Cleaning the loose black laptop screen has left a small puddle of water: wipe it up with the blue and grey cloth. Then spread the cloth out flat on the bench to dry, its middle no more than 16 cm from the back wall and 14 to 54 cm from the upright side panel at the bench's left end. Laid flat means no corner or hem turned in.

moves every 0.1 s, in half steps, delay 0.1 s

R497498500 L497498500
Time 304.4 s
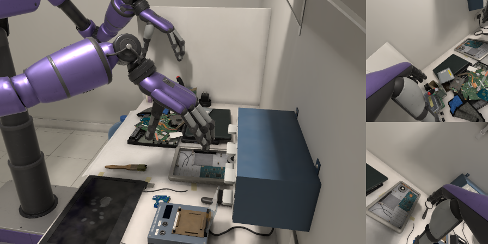C527 R492633472500600500599500483168t526482716i537682718m507683719r478684713l451681680e349579421 L468608644500600500401500517168t526518716i537318718m507317719r478316713l451319680e359601722

R497498500 Li499500500m500503500
Li496500500m500534497r500518502l500504502
Li493500499m501577474r501572489l503539511
Li492500499m503594433r503603448l510593492
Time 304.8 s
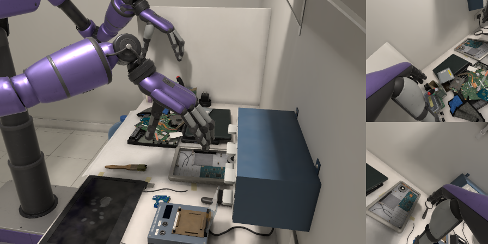C527 R492633472500600500599500483168t526482716i537682718m507683719r478684713l451681680e349579421 L468608644500600500401500517155t526518716i533318718m507356714r478343714l452330685e360601722

Li494499499m503568425r504588407l513606444
Lm503528447r504540419l509568421
Lm501506479l502519438
Lm501502489l500499476
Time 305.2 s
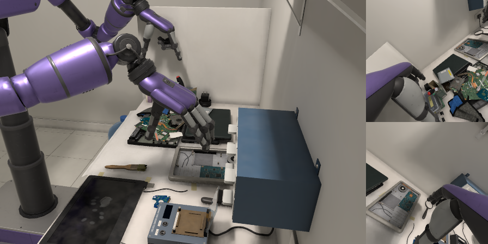C527 R492633472500600500599500483168t526482716i537682718m507683719r478684713l451681680e349579421 L468608644500600500401500517122t526519716i527317717m511424638r482430619l462434615e360601722

Lm500500492r500500497l500497492
R497498500 Lt500498501i499510502l501498494
R487496488 L496500498499494498500t500489501i499518502
R475494471 L495504497497486497500t500487502i500518502
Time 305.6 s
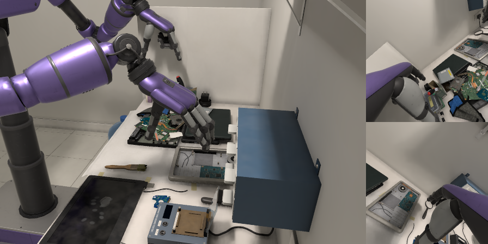C527 R492633472500600500599500483168t526482716i537682718m507683719r478684713l451681680e349579421 L468608644500600500401500517118t526518716i526324719m511424630r482430616l462431606e360601722

R458490449 L491506492496480495500t500487501i500513500
R444488429 L489506491496476495500i500512500
R435488416 L489508491496476495500i500511500
R433488413 L492508491496476495500t500496498i500512500
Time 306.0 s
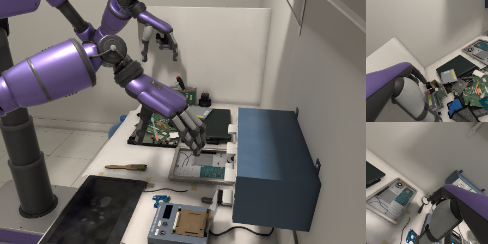C527 R482631460501600499599499483168t526481716i537682718m507683719r478684713l451681680e340579412 L467609643503600496400503500092t527502719i526344719m511424630r483430616l462431604e356605717

R432490411e450474445 L492510491496476495500t500490500i500512500
R432490411 L492510491497476497500t500488500i500512500
R432488411 L491508489497476497500t500488500i500512500
R432488411 L492508488497476497500t500489500i500512500
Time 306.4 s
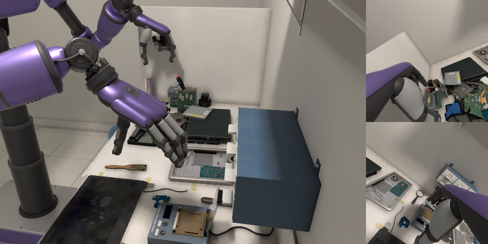C527 R468629442502600500599498483168t526481716i537682718m507683719r478684713l451681680e322574397 L466612641508599493402506481075t527492718i526359719m511424630r483430616l462431604e353609711

R430490410 L491510489497478497500t500489500i500512500
R432488411 L492510491496478495500t500489500i500512500
R430488410 L492508491495476497500t500489500i500512500
R430488410 L492508491496476498500t500489500i500512500
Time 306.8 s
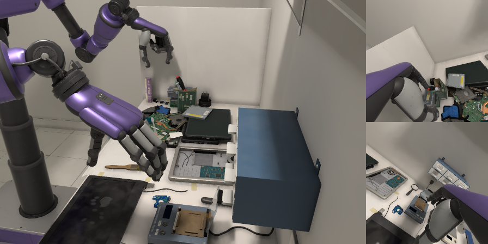C527 R452625421502600500599498484168t526481716i537682718m507683719r478684713l451681680e300562382 L465614638513599490408508461051t527477718i527375720m511424630r483430616l462431604e349615701

R430490410e450446464 L491508489497476497500t500489500i500513500
R430490410 L492510488497476497500t500489500i500513500
R430488407 L492514491497476497500t500489500i500506500
R429488408 L493516492496476495500t500487500i500506500
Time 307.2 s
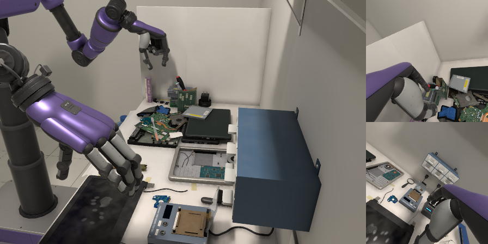C527 R440624405502600500599498484168t526481716i537682718m507683719r478684713l451681680e287549374 L464616636517598489416508446032t527465718i527389720m511424630r483430616l462431604e347617694

R432488411 L493520492496476495500t500486500e504508462
R434488414 L492520494497476497500t500487500i501503500m499500500e504506462
R447490429 L493524495496478498500t500497500i501503499r500499499e500506460
R461494449 L493530495495478497500t500490497i502512496m499500497r500499497l501500498
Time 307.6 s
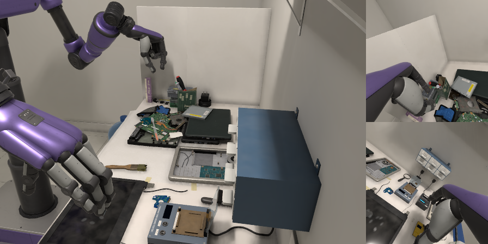C527 R426621387501600500599499484168t526481716i537682718m507683719r478684713l451681680e272527367 L463620635522597490428509431014t527449718i528392720m510424630r483430616l462431604e344620687

R475498471 L496536498496476495500t500495500i500499500m499500500r500499500l501500500
L496540498496476495500t500497500
R493498495 L496548501496476498500t499500501i499493502r500500501
L497552503495476497500e493506464
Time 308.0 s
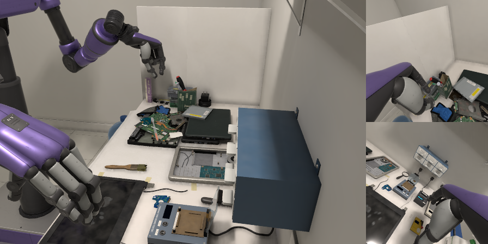C527 R423621383500600501599500483168t526481716i537682718m507683719r478684713l451681680e269517366 L463629634526596490442507419009t527444717i529394719m509424630r483429616l463431604e338622679

L495556504496476495500t500499500i500499500m499500500e491506468
L495558504496476495500e490506464
L495558504496476495500e493504461
L497556505496476495500i501498500m498501500e497502460
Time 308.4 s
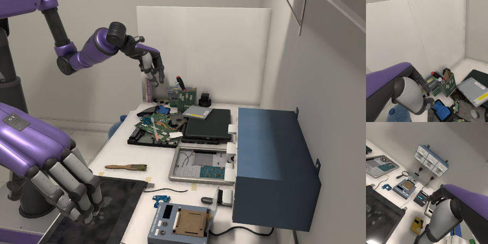C527 R423621383500600500599500483168t526481716i537682718m507683719r478684713l451681680e269518366 L463641635531595491458505409009t526444717i529394719m509423630r483429616l463431604e332625673

L497558505496476495500m499501500e499502459
L498556504496476495500i501498500e502500459
L496554501496476495500i502498501m499500499e506498458
L496550501496478495500
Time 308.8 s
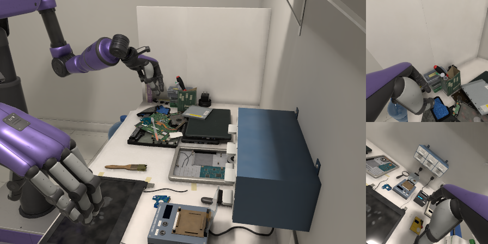C527 R423621383500600500599500483168t526481716i537682718m507683719r478684713l451681680e269518366 L463655636536593494478502403009t526444717i531394719m508424631r483429616l463431604e326626664

L496540501497484497500
L497526503497488500500
L497512503m499501500
hold
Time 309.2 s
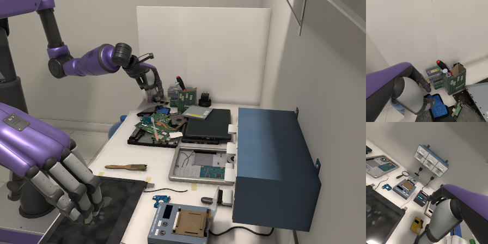C527 R423621383500600500599500483168t526481716i537682718m507683719r478684713l451681680e269518366 L463662637538593496487501401009t526444717i533393720m507423630r483429616l463431604e325626660

hold
Li501499500
Lm499500499
hold
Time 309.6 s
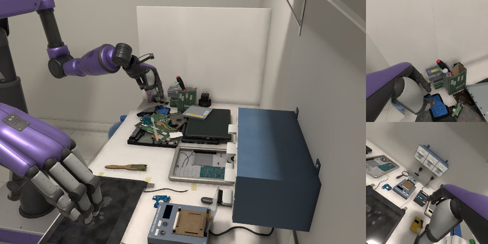C527 R423621383500600500599500483168t526481716i537682718m507683719r478684713l451681680e269518366 L463662637537593496487501401009t526444717i533393720m506424631r483429616l463431604e325626660

R493498495 Lm499500499
R490496495 L497496503m499500500
Li501499500
Lm498500500
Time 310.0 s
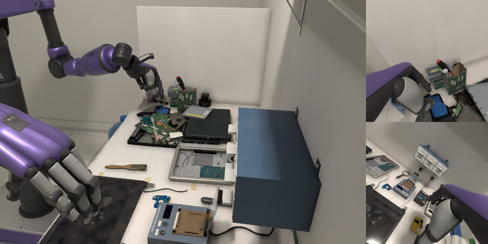C527 R422621382500600500599500483168t526481716i537682718m507683719r478684713l451681680e269517366 L463662637537593496487501401009t526444717i534394720m505423630r483429616l463431604e325626660

Li501499500
hold
L500500500t500503500i501496500m499501500
L506508500m499501500
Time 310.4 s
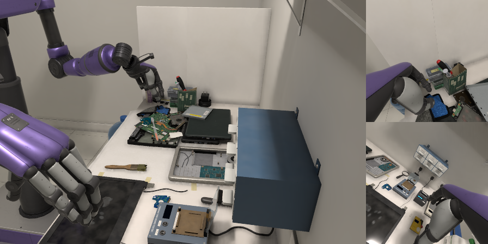C527 R422621382500600500599500483168t526481716i537682718m507683719r478684713l451681680e269517366 L463662637537593496487501401009t526444717i536393719m504423631r483429616l463431604e325626660

L513520500502500499500
L521534500
L528544499502498499500e539494490
L523550499e538494491
